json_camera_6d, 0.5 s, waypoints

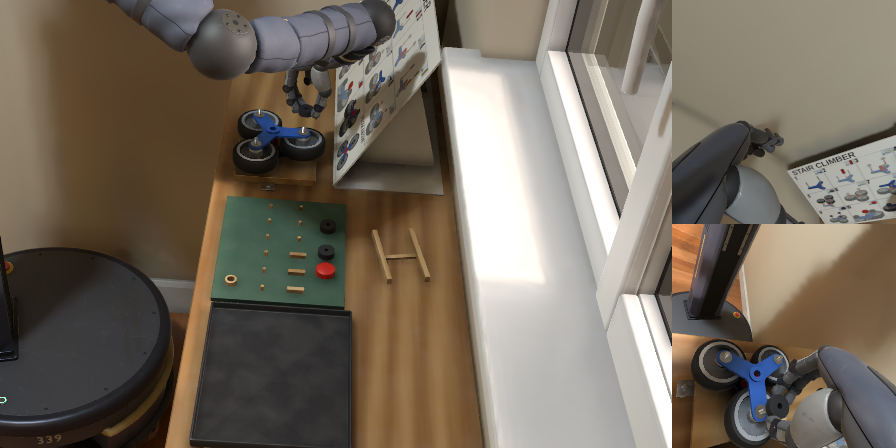R -51 -200 1744, -8 78 63, -81 -42 42, 19, tips 15 28 124, 24 62 125, 6 61 125, -10 43 56, -22 42 51. L 62 -645 1608, -8 78 63, -97 9 -24, 96, tips 15 12 123, 21 -106 124, 4 -106 125, -13 -107 122, -28 -104 102. Camera 1815, 8 -78 -63
{"right": {"position": [-0.051, -0.200, 1.744], "rotation": [-0.586, 0.473, -0.658, -0.806, -0.419, 0.418], "gripper": 0.019, "thumb": [0.015, 0.028, 0.124], "index": [0.024, 0.062, 0.125], "middle": [0.006, 0.061, 0.125], "ring": [-0.010, 0.043, 0.056], "little": [-0.022, 0.042, 0.051]}, "left": {"position": [0.062, -0.645, 1.608], "rotation": [0.242, 0.625, -0.742, -0.967, 0.093, -0.237], "gripper": 0.096, "thumb": [0.015, 0.012, 0.123], "index": [0.021, -0.106, 0.124], "middle": [0.004, -0.106, 0.125], "ring": [-0.013, -0.107, 0.122], "little": [-0.028, -0.104, 0.102]}}

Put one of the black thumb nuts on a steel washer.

{"right": {"position": [-0.053, -0.191, 1.753], "rotation": [-0.586, 0.466, -0.663, -0.805, -0.427, 0.412], "gripper": 0.004, "thumb": [0.016, 0.038, 0.122], "index": [0.023, 0.057, 0.124], "middle": [0.006, 0.056, 0.123], "ring": [-0.010, 0.043, 0.056], "little": [-0.022, 0.042, 0.051]}, "left": {"position": [0.062, -0.645, 1.608], "rotation": [0.242, 0.625, -0.742, -0.967, 0.093, -0.237], "gripper": 0.096, "thumb": [0.015, 0.012, 0.123], "index": [0.021, -0.106, 0.124], "middle": [0.004, -0.106, 0.125], "ring": [-0.013, -0.107, 0.122], "little": [-0.028, -0.104, 0.102]}}
